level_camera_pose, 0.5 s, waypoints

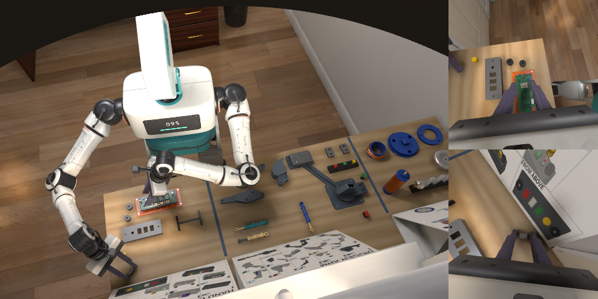R -363 1278 240, 37 91 -20, -47 0 -88, 37. L -319 1227 506, -41 90 -11, -27 0 96, 40. Base. Camera 2062, -1 86 51, 100 2 0
R409819310537591480453500412037 L420807377459590489473500596040 B500500500

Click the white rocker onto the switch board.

R409819310537591480453500412000 L444799374465590474442500581040
